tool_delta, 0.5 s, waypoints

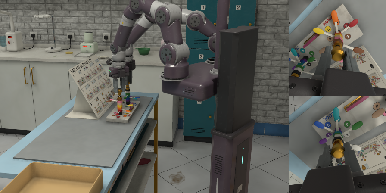R -101 536 1918, 0 100 1, -55 1 -83, 27. L -136 531 1752, 0 100 1, -88 0 -48, 27. Base. Camera 698, 0 31 95, 100 1 0

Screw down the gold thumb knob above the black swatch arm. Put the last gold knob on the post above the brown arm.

R500500502500500566494 L499499506500500568494 B500500500
